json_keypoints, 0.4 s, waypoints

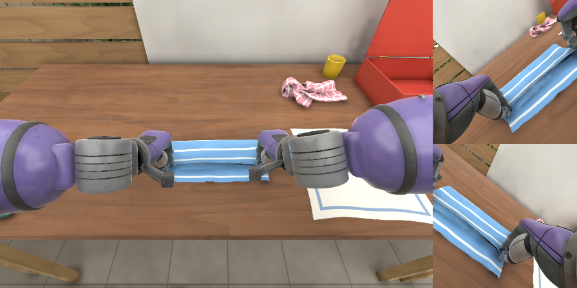R 483 -114 22, 10 1 -99, 99 9 10, 0, tips 15 40 125, 21 53 126, 4 51 126, -12 47 122. L 482 120 22, 14 -2 -99, -98 14 -14, 0, tips 15 -42 125, 21 -50 125, 4 -50 126, -13 -47 122. Base. Head 0 49. Camera 191 0 428, 66 0 -75, 0 -100 0
{"right": {"points": [470.3, -114.5, 141.0, 472.7, -114.7, 20.6, 492.5, -113.0, 22.6], "thumb": [14.8, 40.0, 125.4], "index": [21.3, 52.7, 126.2], "middle": [3.7, 51.0, 125.5], "ring": [-12.3, 47.1, 121.8]}, "left": {"points": [465.6, 121.8, 140.6, 472.2, 121.3, 20.4, 491.8, 118.5, 23.2], "thumb": [15.2, -41.8, 124.8], "index": [21.0, -49.9, 125.5], "middle": [4.4, -50.1, 125.8], "ring": [-12.6, -47.3, 122.0]}, "base": [0.0, 0.0, 0.000], "head": [-0.001, 0.851]}

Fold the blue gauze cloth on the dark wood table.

{"right": {"points": [473.4, -114.5, 147.6, 475.7, -114.7, 27.2, 495.5, -112.9, 29.2], "thumb": [16.3, 57.4, 118.7], "index": [20.1, 42.1, 122.1], "middle": [4.7, 46.6, 123.8], "ring": [-12.3, 47.3, 121.7]}, "left": {"points": [467.7, 121.8, 146.9, 474.3, 121.2, 26.7, 493.9, 118.5, 29.4], "thumb": [16.0, -56.5, 118.8], "index": [20.0, -41.4, 122.2], "middle": [4.8, -44.4, 122.9], "ring": [-12.6, -47.2, 122.0]}, "base": [0.1, 0.3, 0.000]}
